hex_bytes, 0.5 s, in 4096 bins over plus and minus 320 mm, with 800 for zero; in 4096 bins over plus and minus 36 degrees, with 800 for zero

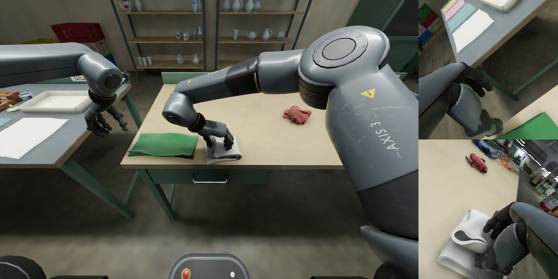R 35 403 381, 13 99 5, 99 -14 9, 44, tips 17 16 124, 26 77 126, 6 75 125, -15 77 122. L -355 344 403, 14 99 0, 99 -14 -5, 54, tips 17 -11 124, 27 -82 125, 6 -82 124, -16 -82 121. Base. Head 0 45. Camera 1238, 0 71 71, 100 0 0

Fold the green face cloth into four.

7FF78D7E286B8058076EB7FD81480180080080080080E8027FF8157F48008008008008008006F4800800800800800800800800800800800800800800800800800
